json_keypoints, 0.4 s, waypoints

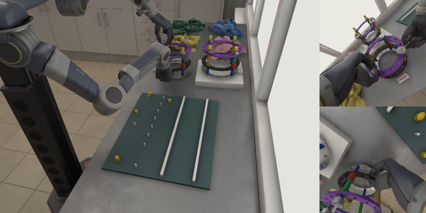R 495 211 52, 12 94 -31, -4 -30 -95, 0, tips 15 39 123, 24 54 125, 6 53 126, -10 43 56, -22 42 51. L 457 358 137, 0 1 -100, -97 23 0, 19, tips 16 -29 124, 24 -61 126, 6 -63 125, -10 -42 59, -21 -41 54. Base. Camera 548 -823 641, -9 78 -62, 100 8 -4
{"right": {"points": [481.1, 97.5, 89.2, 495.5, 213.9, 61.9, 494.8, 207.8, 42.9], "thumb": [14.9, 39.4, 123.4], "index": [24.0, 53.7, 124.9], "middle": [6.0, 52.6, 125.9], "ring": [-10.0, 43.5, 55.6], "little": [-22.0, 41.7, 50.6]}, "left": {"points": [457.3, 356.9, 257.0, 438.4, 362.3, 137.1, 475.9, 353.2, 137.0], "thumb": [16.1, -28.5, 124.0], "index": [24.0, -61.2, 125.6], "middle": [6.0, -63.2, 125.1], "ring": [-9.6, -42.2, 58.8], "little": [-21.1, -40.6, 53.7]}, "base": [0.0, 0.0, 0.000]}

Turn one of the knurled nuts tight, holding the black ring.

{"right": {"points": [481.3, 97.6, 89.6, 495.6, 213.9, 61.9, 494.8, 207.8, 42.9], "thumb": [16.9, 65.1, 112.0], "index": [21.7, 44.6, 121.0], "middle": [4.0, 28.1, 107.3], "ring": [-10.3, 42.9, 55.8], "little": [-21.7, 41.6, 50.5]}, "left": {"points": [458.0, 359.1, 257.1, 449.7, 368.2, 137.2, 466.0, 350.9, 137.1], "thumb": [15.2, -35.1, 122.3], "index": [23.3, -57.0, 124.5], "middle": [6.1, -60.7, 123.8], "ring": [-9.7, -41.6, 59.0], "little": [-21.4, -40.6, 54.5]}}
